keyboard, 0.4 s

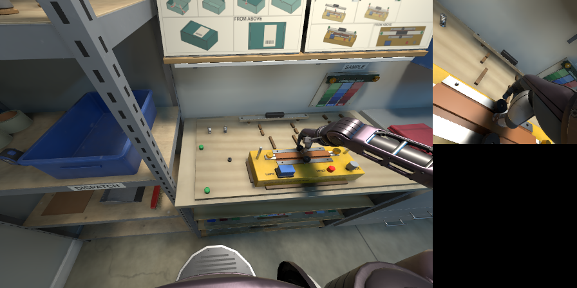R 338 444 374, 0 100 0, 8 0 100, 21, tips 13 16 104, 12 62 105, 5 37 61, -8 33 53, -18 34 48. Base. Camera 546, 0 75 66, 100 0 0

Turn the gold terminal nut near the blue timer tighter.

> r12 x1 ring 0 1 1 little 0 0 1
